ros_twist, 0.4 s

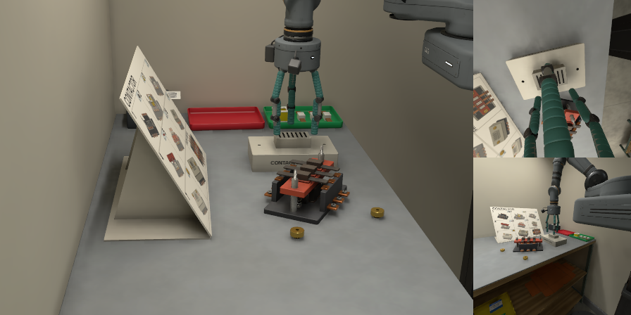R 456 -6 941, 0 0 -100, -87 -49 0, 82. Base. Camera 722 1446 1427, -9 -93 -36, -100 9 1

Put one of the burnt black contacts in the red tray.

twist: {linear: {x: 0.001, y: -0.001, z: 0.001}, angular: {x: 0.00, y: 0.00, z: 0.00}}
gripper: {position: 0.082}
cmd_vel: {linear: {x: 0.000, y: 0.000}, angular: {z: 0.000}}
